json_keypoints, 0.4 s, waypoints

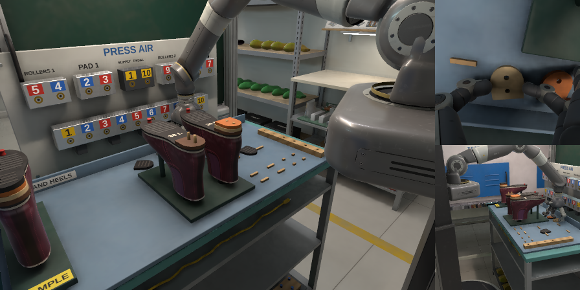R 694 -223 26, 0 0 -100, 23 97 0, 47, tips 0 -37 160, 30 113 167, 0 34 162, -30 116 164. Base. Camera 108 547 479, 47 -78 -42, -86 -51 -2
{"arm": {"points": [693.9, -223.2, 146.1, 686.2, -255.8, 26.0, 701.9, -190.2, 26.1], "thumb": [0.0, -36.8, 159.6], "index": [30.3, 112.5, 166.7], "middle": [0.0, 33.9, 161.7], "ring": [-30.3, 115.6, 164.4]}, "base": [0.0, 0.0, 0.000]}

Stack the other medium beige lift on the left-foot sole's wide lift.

{"arm": {"points": [691.8, -225.2, 160.2, 685.3, -250.2, 40.2, 698.8, -199.8, 40.3], "thumb": [0.0, -27.8, 156.7], "index": [30.3, 109.3, 168.4], "middle": [0.0, 19.9, 156.7], "ring": [-30.3, 109.6, 168.5]}}
